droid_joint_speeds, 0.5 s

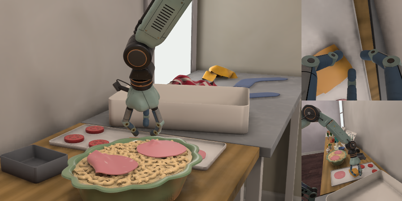R joints 11 51 82 -34 32 147, 583 -206 35, 12 -36 -93, -66 -72 19, 39, tips 0 -27 147, 23 13 146, -24 14 146. Torso joints 282. Base. Camera 67 826 385, 42 -88 -23, -90 -43 0

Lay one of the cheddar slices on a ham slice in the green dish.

[0.01, 0.00, 0.06, -0.05, -0.10, 0.05, 0.73, 0.000, 0.000, 0.000, 0.000, 0.000, 0.000, 0.000, 0.000, 0.000, 0.000, 0.000, 0.000, 0.000]
